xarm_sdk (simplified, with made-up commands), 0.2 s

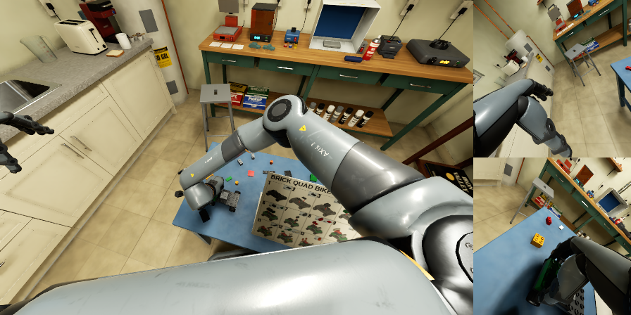R 420 53 46, -3 -3 -100, 92 -40 -1, 59, tips 16 4 124, 27 80 124, 6 80 124, -14 43 56. L 434 472 413, 1 0 -100, -100 0 -1, 96, tips 17 13 122, 29 -106 123, 6 -107 125, -18 -107 121. Base. Head -7 55. Camera 122 -9 719, 57 -7 -82, -13 -99 0
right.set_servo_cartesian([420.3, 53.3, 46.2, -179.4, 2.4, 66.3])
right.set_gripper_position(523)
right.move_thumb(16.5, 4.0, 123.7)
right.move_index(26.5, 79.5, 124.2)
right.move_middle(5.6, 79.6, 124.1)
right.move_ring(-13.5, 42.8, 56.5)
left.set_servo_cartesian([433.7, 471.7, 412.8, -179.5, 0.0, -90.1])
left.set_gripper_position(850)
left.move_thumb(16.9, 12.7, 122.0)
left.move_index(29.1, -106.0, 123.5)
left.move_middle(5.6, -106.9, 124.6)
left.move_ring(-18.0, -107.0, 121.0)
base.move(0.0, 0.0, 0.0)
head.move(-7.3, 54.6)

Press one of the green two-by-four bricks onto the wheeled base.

right.set_servo_cartesian([420.4, 53.5, 45.1, -179.4, 2.5, 66.3])
right.set_gripper_position(535)
right.move_thumb(16.1, 3.8, 123.8)
right.move_index(26.5, 81.0, 124.2)
right.move_middle(5.6, 81.1, 124.1)
right.move_ring(-13.4, 42.8, 56.4)
left.set_servo_cartesian([433.7, 471.4, 412.9, -179.4, 0.0, -90.1])
